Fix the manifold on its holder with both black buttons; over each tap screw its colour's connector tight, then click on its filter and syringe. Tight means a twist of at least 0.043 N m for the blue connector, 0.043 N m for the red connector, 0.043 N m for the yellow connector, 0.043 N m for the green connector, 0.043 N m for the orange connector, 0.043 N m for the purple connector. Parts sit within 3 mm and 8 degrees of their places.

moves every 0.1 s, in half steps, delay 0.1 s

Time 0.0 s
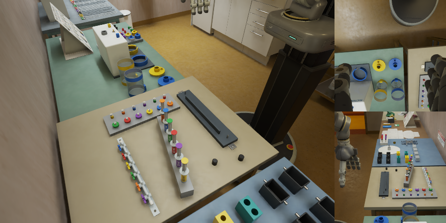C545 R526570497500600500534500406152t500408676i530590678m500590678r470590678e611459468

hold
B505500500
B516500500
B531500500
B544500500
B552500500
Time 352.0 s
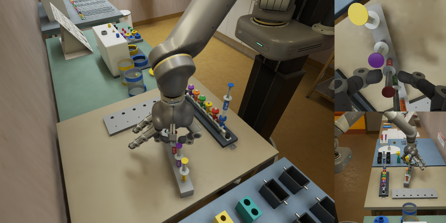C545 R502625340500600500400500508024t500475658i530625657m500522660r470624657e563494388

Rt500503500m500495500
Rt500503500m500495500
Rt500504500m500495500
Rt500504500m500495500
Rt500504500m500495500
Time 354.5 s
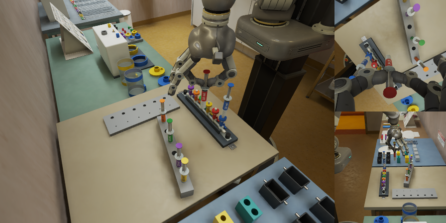C545 R530587366497600501400497509004t500483657i530594676m500511659r470597675e590460424

R556528553503500499500
R540536538
R523540523502500501500
R512538510
R505530503
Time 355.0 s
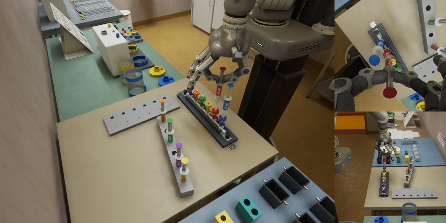C545 R541596377496600502400496508004t500483657i530594676m500511659r470595676e592458427

R500518500
hold
hold
hold
R499502502
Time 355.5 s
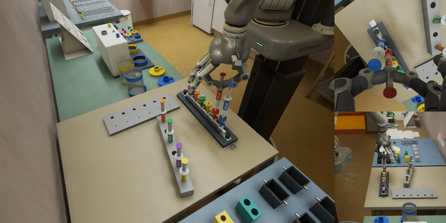C545 R542599377496600502400496509004t500483657i530594676m500511659r470595676e591459426

R499506502
R501510503503500499500
R501510503
R500510500500500500500
R500510500
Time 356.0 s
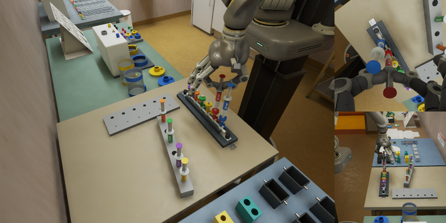C545 R541602378496600504400496509004t500483657i530594676m500511659r470595676e591460424

R500508500
R500508500
R500510500
R500514500
R500516500
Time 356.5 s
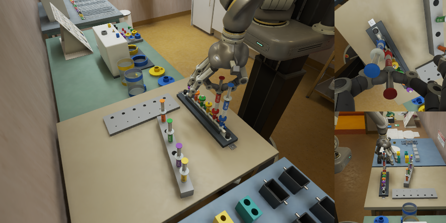C545 R541603378496600503400496509004t500484656i530594676m500511658r470595676e590460422

R502518501t500507498
R501522503
R501520503e500508481
R501524503
R501528503
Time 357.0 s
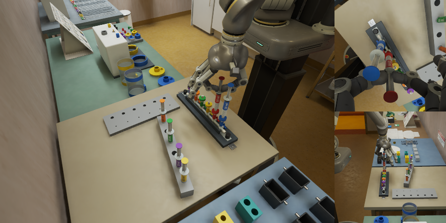C545 R541605378496600503400496509004t500484655i530594676m500512658r470595676e590461421

R501530503
R499534504
R497500501
hold
hold
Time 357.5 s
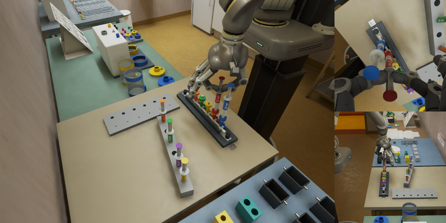C545 R541604377496600503400496509004t500483656i530594676m500511658r470595676e590461421

hold
R502506501500500500500
hold
R501504503t500506498m500489495r500499500
R501498503t500505498m500491496
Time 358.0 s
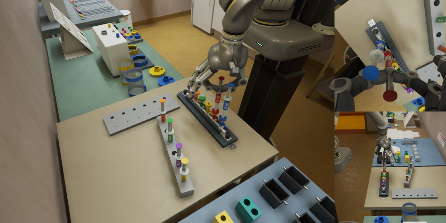C545 R541604378496600503400496509004t500483656i530594676m500511658r470595676e590461421

R502494501500506500500t500504499m500492497
R502494501500516500500m500493497
R500494500499518502500t500504498
R500496500499510502500t500504498m500494497
R500496500500504500500t500503498
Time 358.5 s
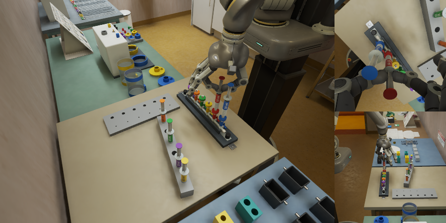C545 R541603378496600503402495518006t500483657i530594676m500512660r470594676e591460422

Ri500501500r500501500
Rm500494497
R500500500i500502500r500502499
Rr500502499
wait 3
Ri500501499
hold
hold
R500498500t500502499m500496498
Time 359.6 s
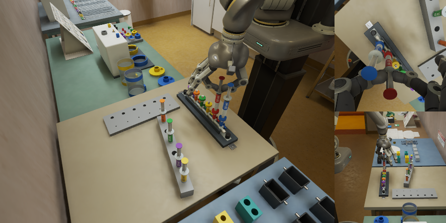C545 R541603378496600503402496519006t500483657i530597675m500512660r470597675e591461421

R500496500500502500500t500501499m500499499
Rt500499500i500499501m500501500
R500492500t500498500m500502500
R500480500t500497500m500503500
R502466501t500495500m500504500
R501448503t500490500i500514492m500512499r500514493
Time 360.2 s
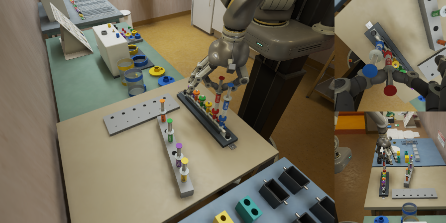C545 R541600378496600503402495520011t500480658i530597676m500515661r470597675e592459425

R498432496t500493500i500520488r500517490
R484428473i500520487r500516490
R470436447501500498500i500515489m500503500r500514489
R457458419i500510492r500512491
R448482401499500497500r500509493
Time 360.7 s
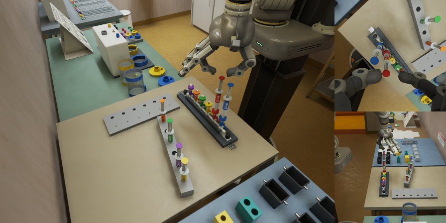C545 R537582370496600503402496520030t500472657i530620661m500526660r470617662e593458427

R445496394i500503497
R445500394497500498500
R444502396r500501499
R444504396497502498500
R444514396
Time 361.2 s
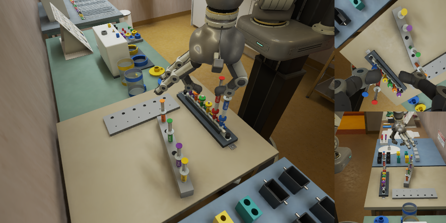C545 R522581341499600502402498521030t500472658i530624657m500526660r470624657e582472402

R447530403
R457554419496500499500
R466572439
R478578461
R488574478
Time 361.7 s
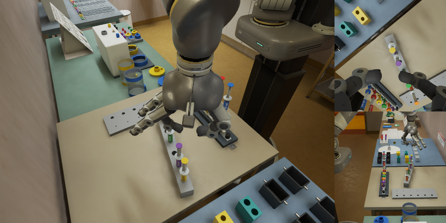C545 R510592320500600501402500521030t500472658i530624657m500526660r470625657e572488387

R495564489
R495554497
R497538501e499516487
R500526500
R501512498
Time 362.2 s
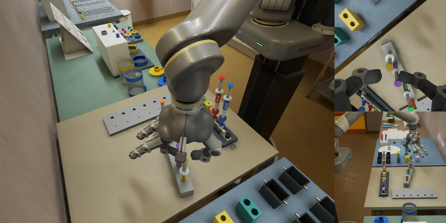C545 R508608316500600501402500521030t500472658i530624657m500526660r470625657e569497381

hold
R499500502
hold
R500502500
R499514502
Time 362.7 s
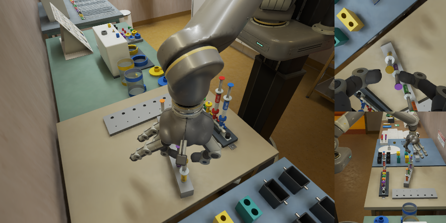C545 R509610316500600500402500521030t500472658i530624657m500526660r470625657e569498381

R499528502
R498540499
R500544500
R500542500
R500534500
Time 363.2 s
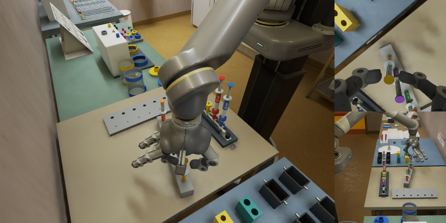C545 R508619316500600501402500521030t500472658i530624657m500526660r470625657e568501379

R500526500
R502518501
R500508500
hold
hold
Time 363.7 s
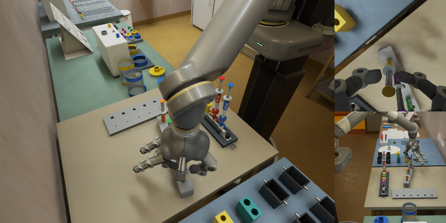C545 R508624316500600500402500521030t500472658i530624657m500525660r470625657e567505378

Rt500504500m500496500
Rt500505500m500495500
hold
Rt500503500m500495500
Rt500503500m500495500
Rt500503500m500495500
Rt500504500m500495500
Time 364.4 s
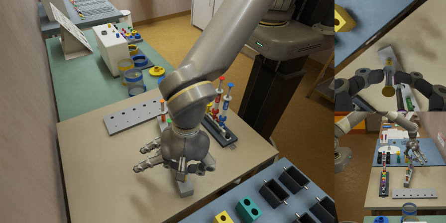C545 R508624316500600500402500521018t500477658i530624657m500519660r470625657e567505378

Rt500504500m500495500
Rt500504500m500495500
Rt500504499m500495500
Rt500500499m500499500
Rt500502498i500498502m500495497r500498502
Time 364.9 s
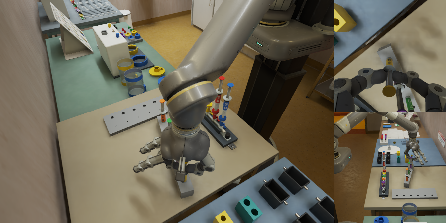C545 R508624316500600500402500521007t500482658i530624657m500512660r470625657e567505378

Rt500505496i500494505m500490494r500493506
Rt500508495i500493506m500487492r500493506
R502498501i500492506r500492506
R502484501t500509496i500492506m500488493r500492506
R500466500i500492506m500488494r500492506
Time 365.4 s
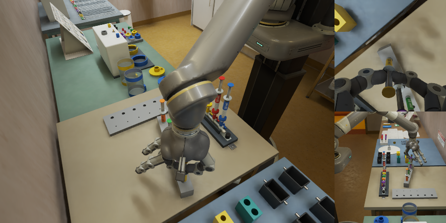C545 R508624316500600500402500521005t500482657i530618663m500510659r470618663e567505378

R500446500i500492505r500492505
R502432501i500492505r500492505
R501412503i500492505m500487493r500492505
R503400509i500492505r500492505
R508396524i500492504r500492504
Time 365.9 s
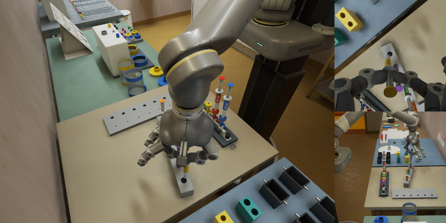C545 R509605316499600500402500521004t500483657i530604672m500511659r470604672e571493384

R515404543
R528436571503498499500t500507497i500495502
R537474596i500496502r500496501
R542494607502500501500
R543498610503500502500
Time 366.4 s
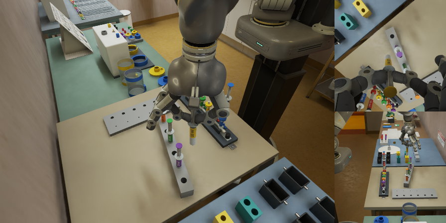C545 R516588335499600500402499521004t500483657i530596676m500511659r470595676e580474400

R543500610504498501500
R542502607504498501500
R542502607
R543500610503500502500
R540500603503498502500
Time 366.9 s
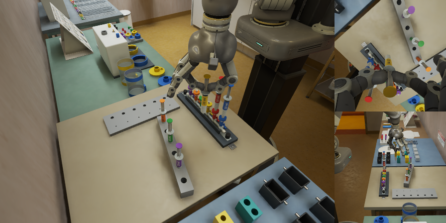C545 R526588362497600501402497520004t500483657i530594677m500511659r470594676e587463417

R535504592
R530518575
R522532558
R513540535503500499500
R506542516
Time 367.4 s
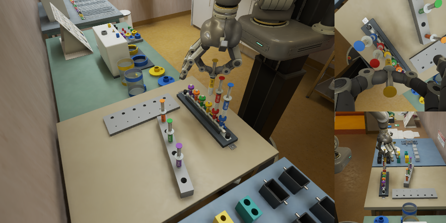C545 R536591385496600502402496519004t500483657i530594677m500511659r470594676e592457434

R501536506502500501500
R501526503
hold
R500502500
hold
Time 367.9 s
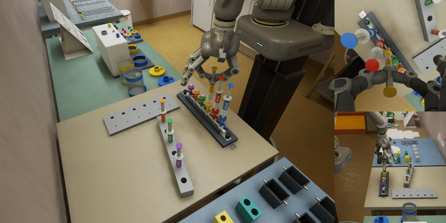C545 R537599387496600503402495519004t500483657i530594677m500511659r470594676e590458429

hold
R500500500
R500504500
R500508500
R500510500
R500508500
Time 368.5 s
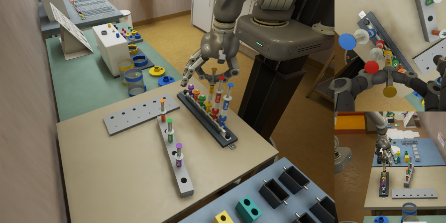C545 R537601387496600503402495519004t500483657i530594677m500511659r470594676e590458428

R500508500
R500510500
R500510500
R500510500
R499512502
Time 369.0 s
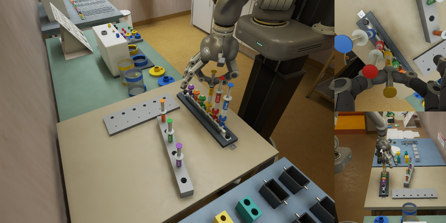C545 R537603387496600503402495519004t500483657i530594677m500511659r470594676e589459426

R499516502e501506484
R500518500
R502520501
R501518503
R501522503
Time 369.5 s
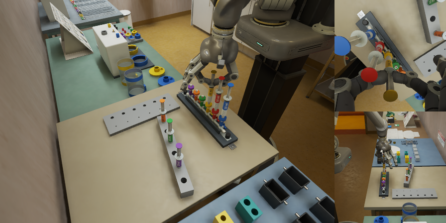C545 R537604387496600503402495519004t500484655i530594677m500511658r470594676e589460424

R499526502
R499530502
R499532504
R497500501500500500500
R499500502
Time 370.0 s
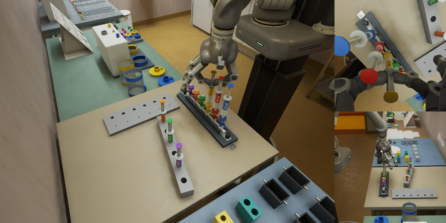C545 R537604387496600502402496518004t500483655i530594677m500511658r470594676e589460425

hold
hold
hold
hold
R501500503m500488495
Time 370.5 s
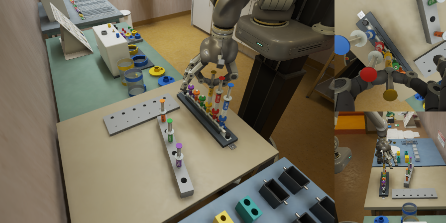C545 R536604387496600502402496518004t500483656i530594677m500511658r470594676e589460425

R501494503502502501500t500505498m500490496
R499494502502512501500t500505498m500492496
R500494500500520500500t500504498m500493496
R500494500498514499500m500493496
Rt500504498m500494496
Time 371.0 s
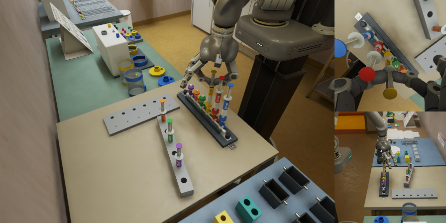C545 R537603387496600503404496528005t500483657i530594677m500511660r470594676e590459425

Rt500503498m500494497
hold
R500500500i500501499m500495497r500501500
Rr500502500
Ri500502499
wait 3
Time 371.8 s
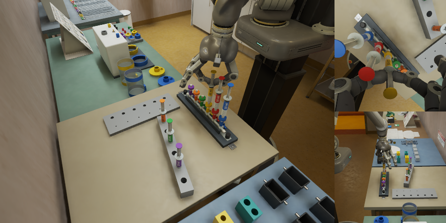C545 R536603387496600503404496528006t500483657i530596675m500512660r470596676e590459425

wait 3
R500498500500502500500t500502499m500497499
R500494500500504500500t500499500m500501500
Rt500498500m500502500
R500492500t500497499m500503499
R500480500t500496499m500503499
R500464500t500492500i500509495m500510500r500509495
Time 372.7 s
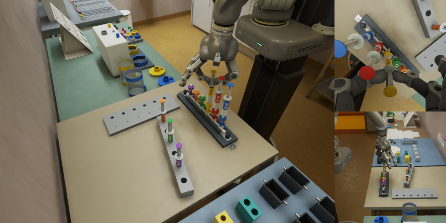C545 R536602387496600503405496530010t500481658i530596675m500514660r470596676e590459426

R502444501t500492501i500516491m500511500r500517490
R497428498i500517490r500520488
R470432473i500515490r500516489
R440446446501500498500t500499500i500512491r500512491
R420470426501498496500i500510492r500508493
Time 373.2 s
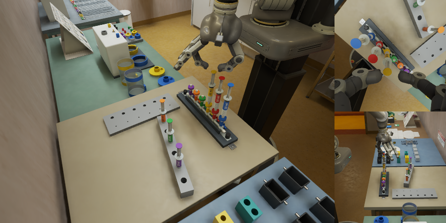C545 R532585383496600502405495530030t500472658i530616664m500525660r470617663e592457433

R412492416
R409504416499500497500i500504497
R411516417497500498500r500502498
R420540428r500501499
R436562441498498499500
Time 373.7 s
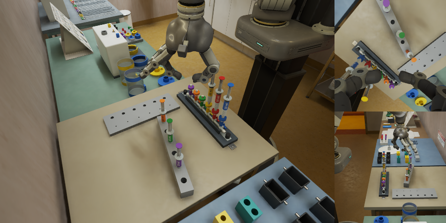C545 R510584363499600502404499529030t500472658i530625657m500526660r470624657e581467412

R455574459
R473578475e469544456
R486570488496500502500e482532469
R493558496
R498542499
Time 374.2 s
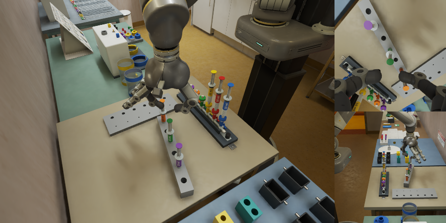C545 R499602352500600502404500528030t500472658i530625657m500526660r470624657e569481397

R500528500
R502514501
hold
hold
hold
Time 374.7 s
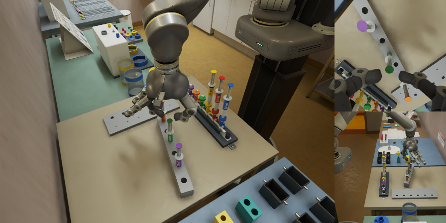C545 R499609352500600501404500528030t500472658i530625657m500526660r470624657e567483395

R500514500
R500530500498502499500
R499542502
R497546501
R500544500
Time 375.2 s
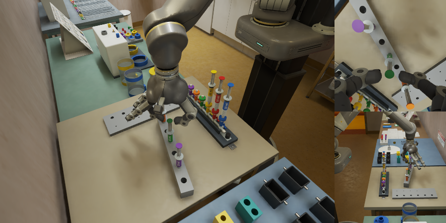C545 R498616352500600500404500529030t500472658i530625657m500526660r470624657e564487393

R501536498
R502526501
R499516502
R499508502
R500504500
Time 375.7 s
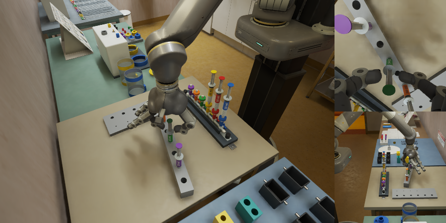C545 R499624352500600500404500529030t500472658i530625657m500526660r470624657e562491391

hold
hold
Rt500504500m500496500
Rt500505500m500495500
Rm500495500
Rt500503500m500495500
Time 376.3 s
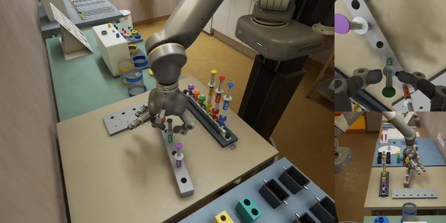C545 R499624352500600500404500529024t500475658i530625657m500522660r470624657e562491391

Rt500503500m500495500
Rt500503500m500495500
Rt500503500m500495500
Rt500504500m500495500
Rt500504500m500495500
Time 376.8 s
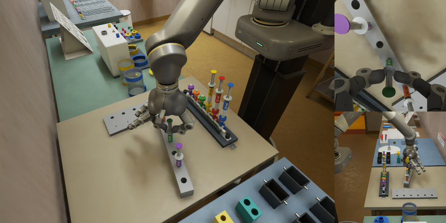C545 R499624352500600500404500529014t500479658i530625657m500516660r470624657e562491391

Rt500504500m500495500
Rt500500499m500499500
Rt500502498i500498501m500495497r500498502
Rt500505496i500495505m500490493r500494505
Rt500508495i500493506m500487491r500493506
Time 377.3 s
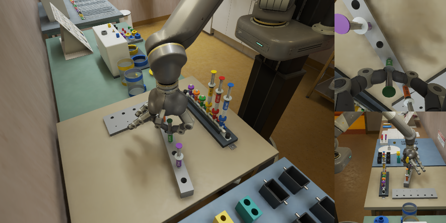C545 R499624352500600500404500529008t500481658i530624658m500512660r470624657e562491391

R500496500i500492506m500488493r500492506
R500484500t500508497i500492506m500488494r500492506
R500466500i500492506r500492506
R502448501i500492505r500492505
R501430503i500492505m500487493r500492505
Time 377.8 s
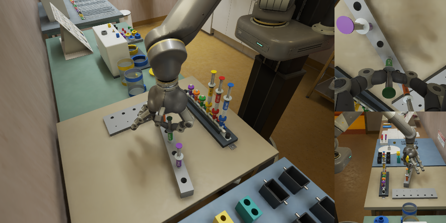C545 R499619352500600500404500529005t500483657i530612667m500511659r470612667e564487393

R506412506i500492505r500492505
R510400514i500492505r500492505
R524400533502498501500i500492504r500492504
R538410551i500495502r500493503
R552436570502500501500
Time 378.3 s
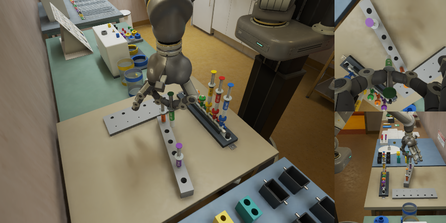C545 R503594357499600500404499528004t500483657i530599675m500511659r470599674e575472406

R562462584503500502500i500496501r500496502
R568484590504500501500
R568498593504500501500
R563506589504500501500
R560512580504500501500
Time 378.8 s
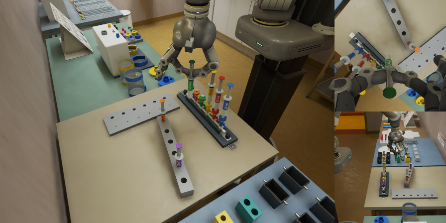C545 R518587378497600501404497529004t500483657i530594676m500511659r470594676e586460424

R552524567504500501500
R541534554
R526540536
R513540520
R506534509502500501500
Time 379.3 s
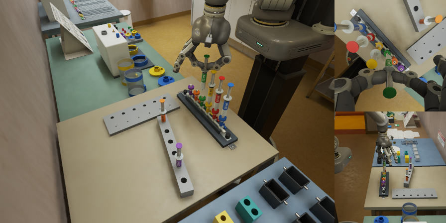C545 R531595396496600503404495529004t500483657i530594676m500511659r470594677e591457434

R502524501
R500512500
hold
R500500500
hold
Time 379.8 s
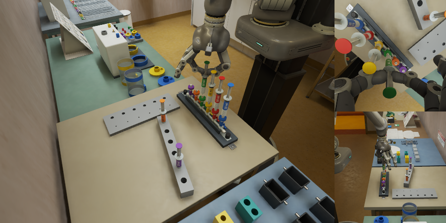C545 R531600397496600504404495529004t500483657i530594676m500511659r470594677e590458432

hold
R500502500499500497500
R500506500
R498510499499500497500
R501510498
